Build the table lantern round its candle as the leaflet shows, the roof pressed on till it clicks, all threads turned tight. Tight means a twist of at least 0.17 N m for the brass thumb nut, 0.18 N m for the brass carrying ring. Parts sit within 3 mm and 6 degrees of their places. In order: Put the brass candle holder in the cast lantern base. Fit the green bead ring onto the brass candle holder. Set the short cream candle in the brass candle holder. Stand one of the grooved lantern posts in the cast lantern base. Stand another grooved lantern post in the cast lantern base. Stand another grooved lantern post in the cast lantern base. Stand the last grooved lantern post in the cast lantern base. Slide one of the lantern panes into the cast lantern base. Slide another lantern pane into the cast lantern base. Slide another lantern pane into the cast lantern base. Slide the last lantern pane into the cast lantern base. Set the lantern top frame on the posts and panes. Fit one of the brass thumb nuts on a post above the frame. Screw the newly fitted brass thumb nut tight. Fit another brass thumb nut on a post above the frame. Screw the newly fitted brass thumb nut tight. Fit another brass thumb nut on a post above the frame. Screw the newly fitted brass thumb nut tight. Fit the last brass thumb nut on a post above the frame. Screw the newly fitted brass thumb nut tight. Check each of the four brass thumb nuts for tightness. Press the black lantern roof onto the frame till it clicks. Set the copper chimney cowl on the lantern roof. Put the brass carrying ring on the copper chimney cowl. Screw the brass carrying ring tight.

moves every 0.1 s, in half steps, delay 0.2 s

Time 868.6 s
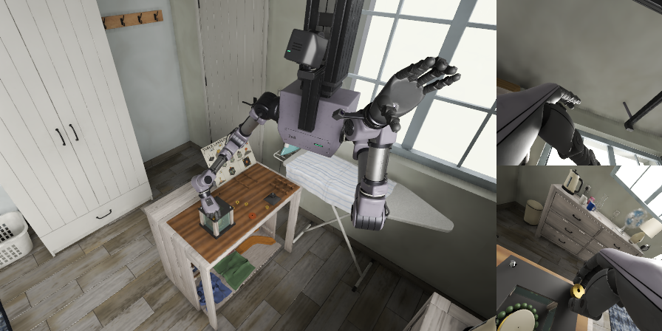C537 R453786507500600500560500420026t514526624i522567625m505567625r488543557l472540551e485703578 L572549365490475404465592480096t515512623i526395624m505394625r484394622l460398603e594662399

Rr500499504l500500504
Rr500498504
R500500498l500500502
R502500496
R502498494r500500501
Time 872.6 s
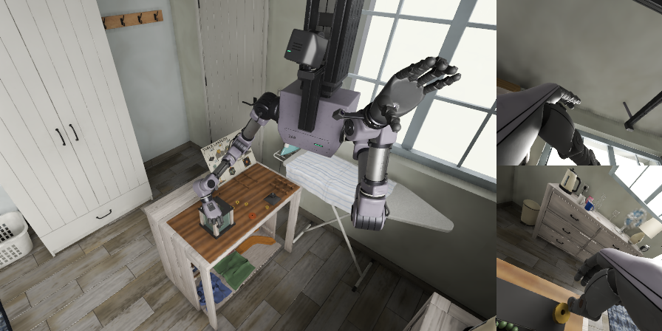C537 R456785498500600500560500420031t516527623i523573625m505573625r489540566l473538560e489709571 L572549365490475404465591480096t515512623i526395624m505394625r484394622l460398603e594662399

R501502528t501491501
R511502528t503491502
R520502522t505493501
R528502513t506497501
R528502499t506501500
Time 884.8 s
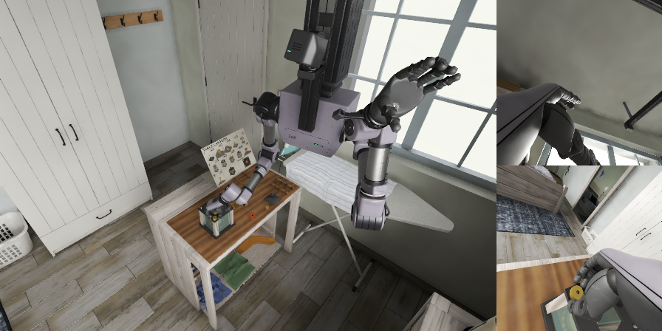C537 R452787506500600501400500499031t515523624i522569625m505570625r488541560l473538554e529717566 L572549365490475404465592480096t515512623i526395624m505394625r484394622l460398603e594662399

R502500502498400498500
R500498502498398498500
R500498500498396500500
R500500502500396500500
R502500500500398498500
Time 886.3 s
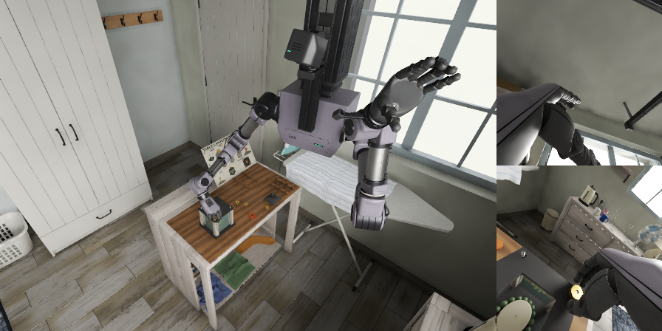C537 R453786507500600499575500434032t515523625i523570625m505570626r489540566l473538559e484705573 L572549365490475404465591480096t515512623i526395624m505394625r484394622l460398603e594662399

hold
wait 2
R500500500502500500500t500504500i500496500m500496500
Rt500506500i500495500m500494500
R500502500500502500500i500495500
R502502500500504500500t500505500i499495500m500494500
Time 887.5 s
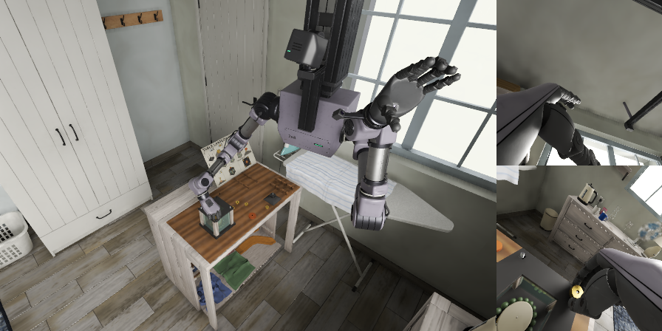C537 R453787507500600500573500432020t515526624i522562626m505561626r489540566l473538559e484706573 L572549365490475404465591480096t515512623i526395624m505394625r484394622l460398603e594662399

R498500500500592502500t502520495i500494498m500491496
R498500498500600500500i499493498m500490496r500500497l500500497
R498500498498602502500t501515496i499492497r500500497
R498500498498602504500m500489495l500500498
R498500498500600504500r500500497l500500498
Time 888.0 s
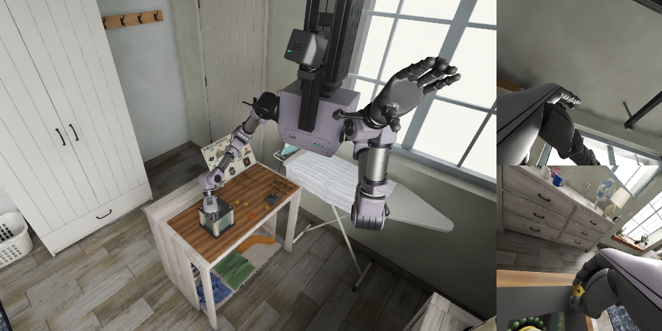C537 R453787507501600502514501401016t515531624i522561625m505562626r489540563l473538557e493702586 L572549365490475404465592480096t515512623i526395624m505394625r484394622l460398603e594662399

R498500498500600502500r500501497l500500498
R498500500500604502500
R496500500500602504500t501516495r500501497l500501498
R496500500502604504500
R496498502502602502500
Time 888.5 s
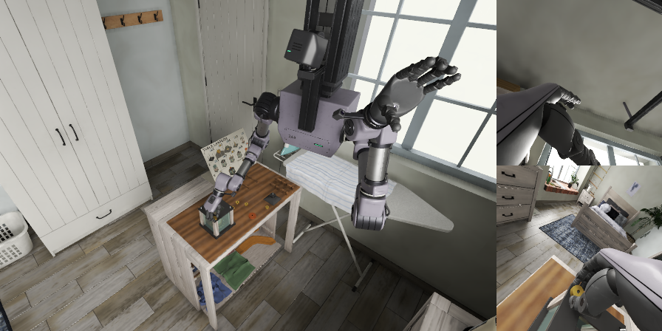C537 R453787506502600500430501429016t515530624i522560625m505562625r488541559l473538554e518710582 L572549365490475404465592480096t515512623i526395624m505394625r484394622l460398603e594662399

R496498502502600502500t502511497i500496499m500492497r500501499l500501498
R498500504502602502500
R498500504502600502500t504513497m500490496r500501499l500501499
R498500504502594502500t505515496i500495499
R500500504502580500500t507517495i500494498m500489495l500501500
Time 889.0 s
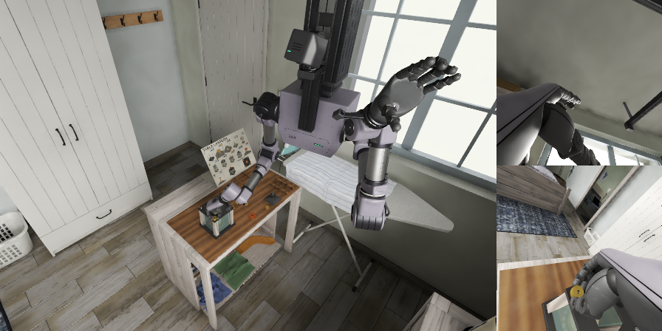C537 R452787506501600500401501515017t512529624i522560625m505562626r488542556l472539551e530718562 L572549365490475404465591480096t515512623i526395624m505394625r484394622l460398603e594662399

R500498498502548500500t507518495i499492498m500492497
R498498496502518500500t508518495m500493497
hold
hold
Rt507513497i499494498m500494498
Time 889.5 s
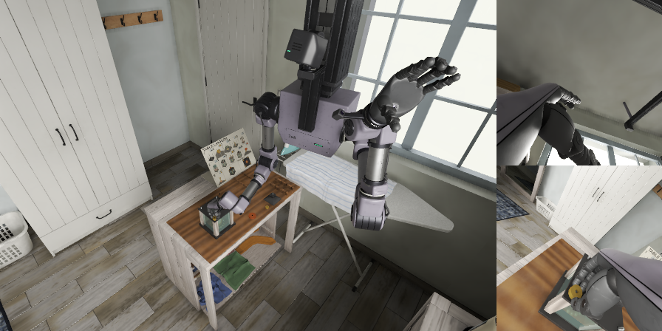C537 R452787507500600501424499565016t510530624i522561625m505560625r488543556l472540551e526721549 L572549365490475404465592480096t515512623i526395624m505394625r484394622l460398603e594662399

Rt503504499i500498499m500498499
Rt500499500i500501500m500501500
R498500498
Rt501499500i500501500m500501500
Ri500501500
Rt501498500i500503500m500503500
Rt502494500i501508500m500509499r500499503l500499502
Rt504491500i501509500m500511499r500499505l500499504
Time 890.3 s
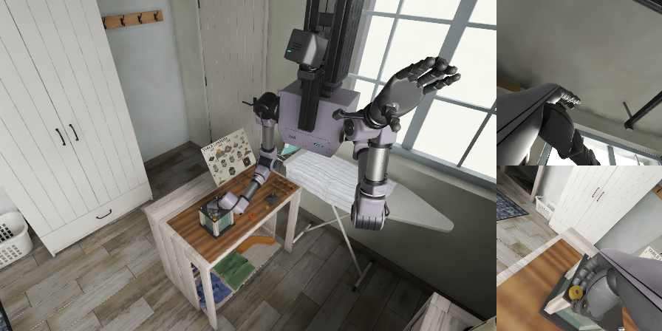C537 R452787507500600501424499565020t510527624i522563625m505562626r488543556l472540551e526721548 L572549365490475404465592480096t515512623i526395624m505394625r484394622l460398603e594662399

Rt504494500m500508500r500499506l500499504
Rt503499500r500499506l500499505
Rr500499505l500499504
Rr500499504l500499504
Rm500499500l500499502
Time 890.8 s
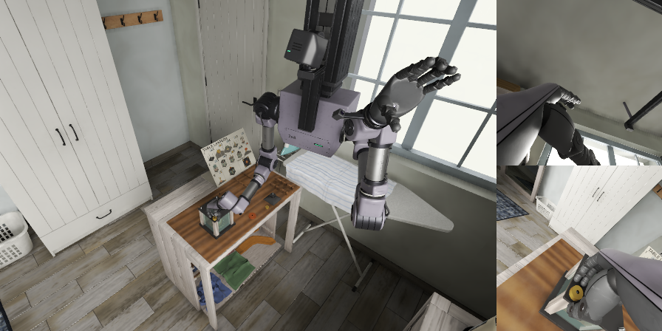C537 R452787507500600501424499565038t514519624i523572626m505573625r489541562l473539556e526721548 L572549365490475404465592480096t515512623i526395624m505394625r484394622l460398603e594662399

hold
hold
R500498500
R500488500
R500474500
R502450504
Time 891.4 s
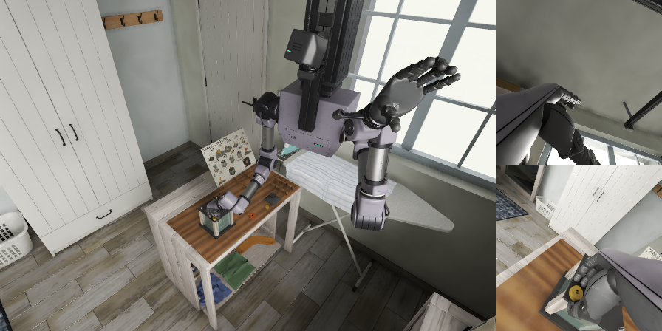C537 R452786507500600501424499565036t515521624i523572626m505572625r489540566l473538559e526721549 L572549365490475404465592480096t515512623i526395624m505394625r484394622l460398603e594662399

R506438514
R521450548500498500500
R536478583500496500500
R546510607500494500500
R546532607500494500500
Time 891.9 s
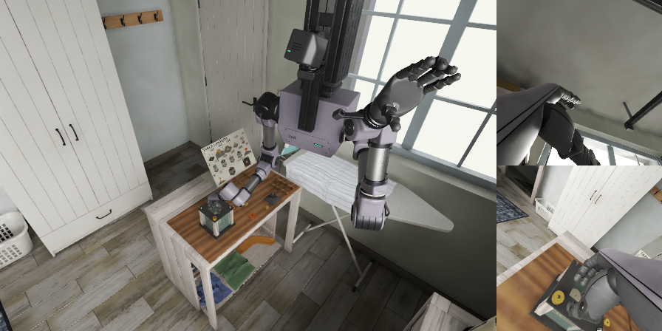C537 R455774513500600500423500564036t515521624i523572626m505572625r489540566l473538559e529719554 L572549365490475404465591480096t515512623i526395624m505394625r484394622l460398603e594662399

R548542607500494500500
R548544609500494500500
R548544611500494500500
R546544607500494500500
R546546605500494500500
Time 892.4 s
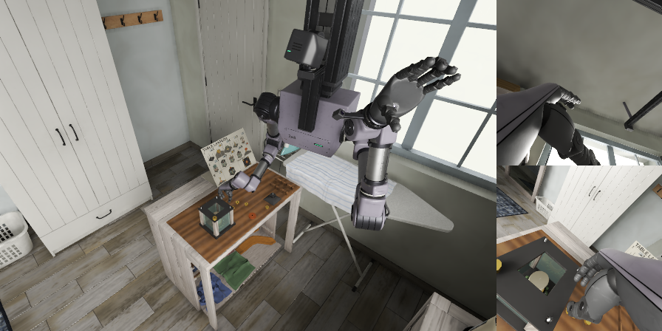C537 R467783542500600500420499560036t515521624i523572626m505572625r489540566l473538559e538708582 L572549365490475404465592480096t515512623i526395624m505394625r484394622l460398603e594662399

R544552601500494500500
R540570593500494500500
R531584573
R523592550500498500500
R515584528
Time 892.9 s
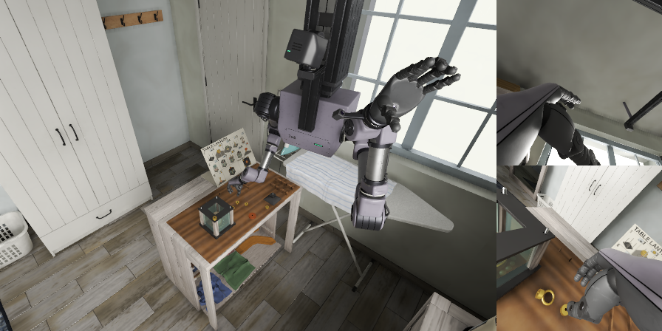C537 R478799568500600501417499555036t515521624i523572626m505572625r489540566l473538559e542696597 L572549365490475404465592480096t515512623i526395624m505394625r484394622l460398603e594662399

R506564512
R502538504
R500518502
hold
hold
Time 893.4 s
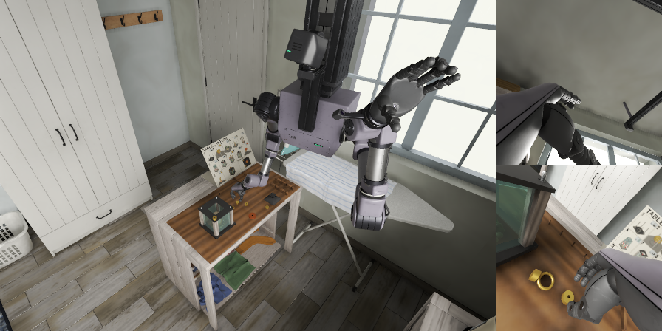C537 R481816574499600501416499555036t515521624i523572626m505572625r489540566l473538559e539702590 L572549365490475404465591480096t515512623i526395624m505394625r484394622l460398603e594662399

hold
R498506498
R498516498498500498500
R498526498
R498530500
R500528498
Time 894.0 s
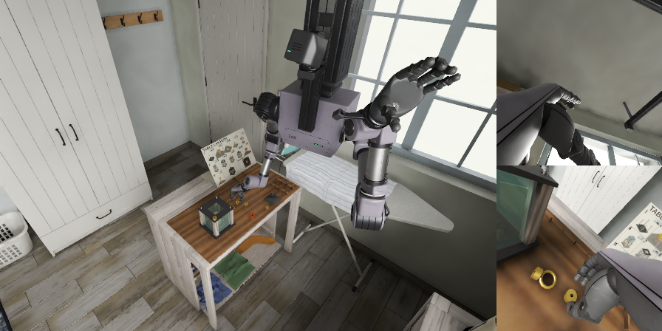C537 R481818574500600500417500555036t515521624i523572626m505572625r489540566l473538559e538703589 L572549365490475404465591480096t515512623i526395624m505394625r484394622l460398603e594662399

R500518498
hold
R500502500
hold
hold
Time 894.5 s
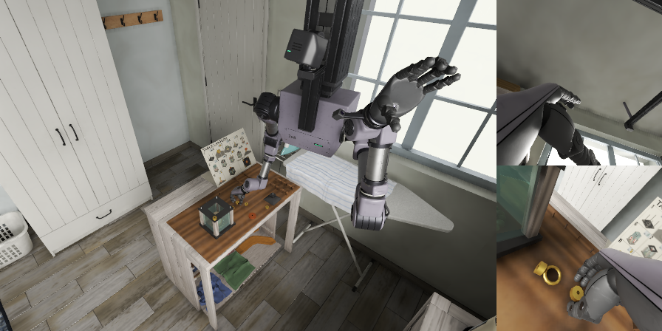C537 R481823573500600500417500555036t515521624i523572626m505572625r489540566l473538559e536707585 L572549365490475404465591480096t515512623i526395624m505394625r484394622l460398603e594662399

Rt500503500i500496500m500497500
Rt500504500i499494500m500495500
Rt500504500m500495500
Rt500504500i499494500m500495500
Rt500503500i499494500m500495500
Rt500503500i499494500m500495500
Rt500504500i499494500m500495500
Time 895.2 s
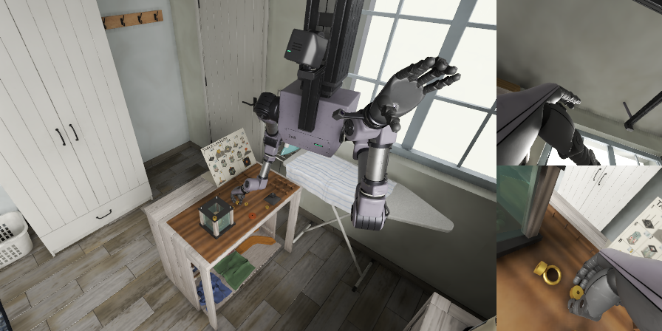C537 R481823573500600500417500555025t515526624i522565626m505566625r489540566l473538559e536707585 L572549365490475404465592480096t515512623i526395624m505394625r484394622l460398603e594662399

Rt500501500i500498499m500495500
Ri500498499m500499500
Rt501509498i500495498m500497498r500500499l500500499
Rt502518495i499491497m500494496r500500497l500500497
Rt502523493i499489496m500491495
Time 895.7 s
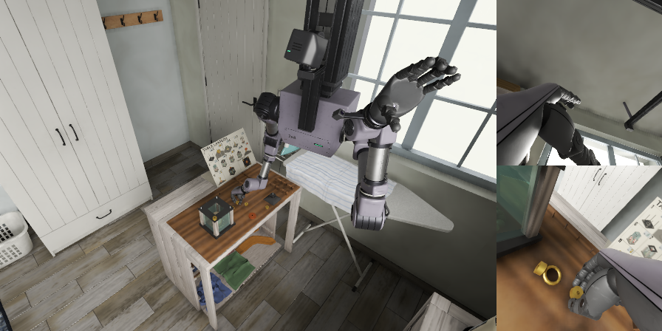C537 R481823574500600500417500555020t515526624i522561625m505561626r489540566l473538559e536707585 L572549365490475404465591480096t515512623i526395624m505394625r484394622l460398603e594662399

R500494500t502521493m500491496r500500497
R500484500i499489496m500490496r500500497l500500498
R500464502l500500498
R500442500r500500497l500500498
R500428502r500501497l500501498
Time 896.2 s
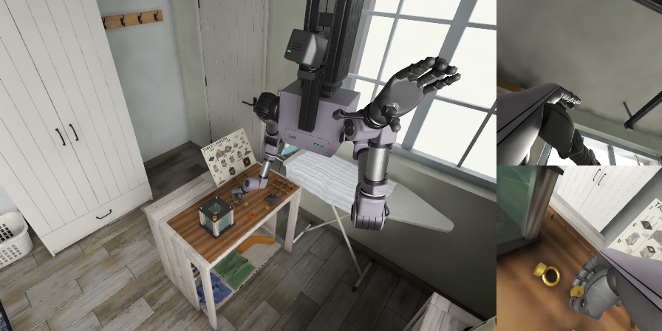C537 R481821573500600500417501555016t514530624i522559625m505561625r489540561l473538556e536706586 L572549365490475404465592480096t515512623i526395624m505394625r484394622l460398603e594662399

R500422500
R500432500t503519494r500501498l500501498
R500452500
R498476498r500501498l500501498
hold
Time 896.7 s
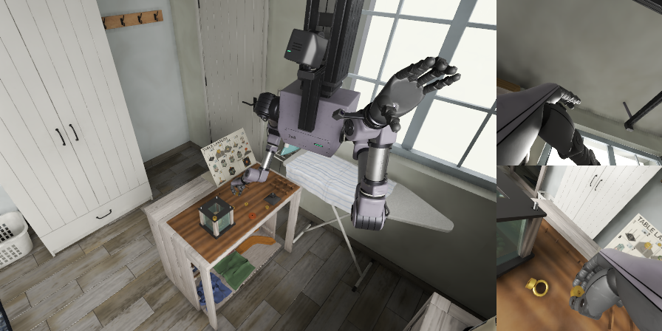C537 R481803574501600500417501555016t514530624i522559625m505561625r488541558l473539553e541696597 L572549365490475404465592480096t515512623i526395624m505394625r484394622l460398603e594662399

R500498500
hold
hold
B500502495
B500507480
B501514462
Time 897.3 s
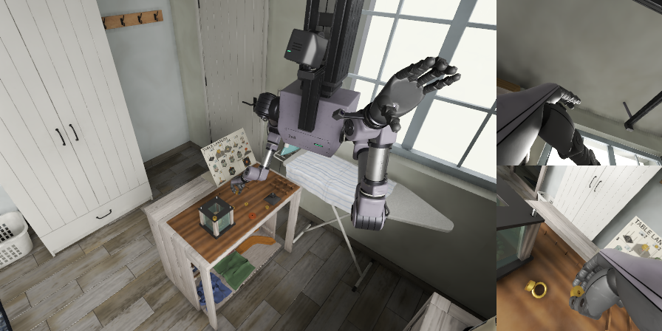C537 R481801574500600500417500555016t515529624i522559625m505561625r488542556l472540551e542694599 L572549365490475404465591480096t515512623i526395624m505394625r484394622l460398603e594662399

B502519449
B502520448
B502517455
B501511472
hold
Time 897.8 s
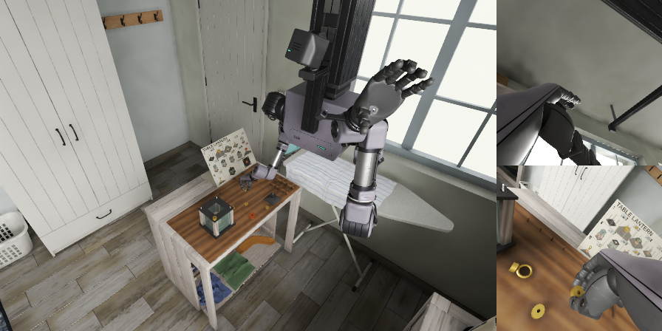C537 R497801582500600500426501567016t515529624i522559625m505561625r488542556l472540551e559694598 L555549361476475406462591485096t515512623i526395624m505394625r484394622l460398603e583662393

hold
hold
hold
hold
R496494490500494500500
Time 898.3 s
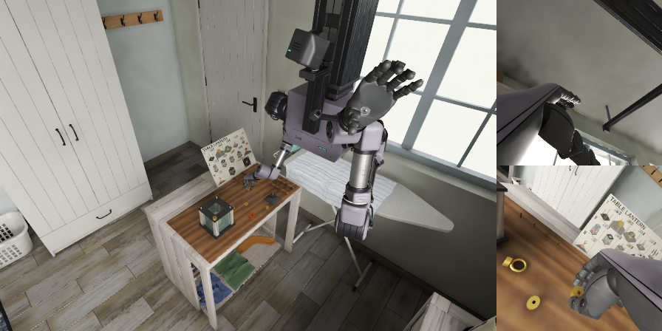C537 R500801583500600500428500569016t515529624i522559625m505561625r488542556l472540551e565694596 L551549361473475407462591486096t515512623i526395624m505394625r484394622l460398603e579662390

R488488476500484500500
R477478454500466500500
R469470439500448500500
R463464429500432500500
R463464427500422500500
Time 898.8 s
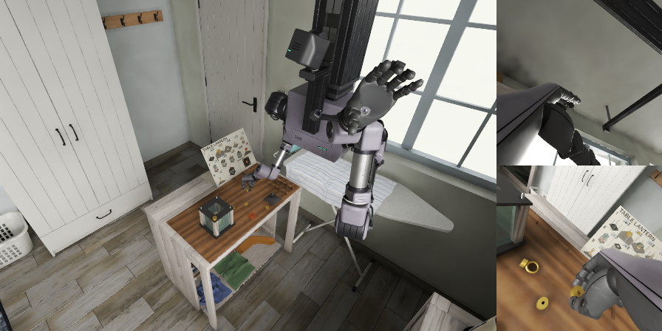C537 R497798576500600500417500556016t515529624i522559625m505561625r488542556l472540551e565694597 L551549361473475407462592486096t515512623i526395624m505394625r484394622l460398603e579662390

R467468435498420500500
R471470441498418500500
R475474448498418500500
R477476454498420500500
R479480462498428500500
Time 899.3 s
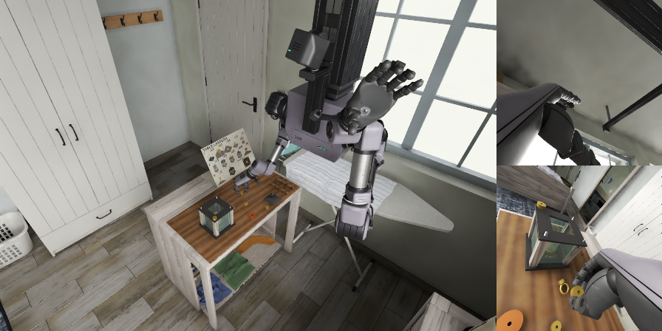C537 R488789559500600501401500488016t515529624i522559625m505561625r488542556l472540551e560690602 L551549361473475407462591486096t515512623i526395624m505394625r484394622l460398603e579662390

R483484470500438500500
R488488474500442500500
R488488474500442500500
R486488476500440500500
R488488476500434498500
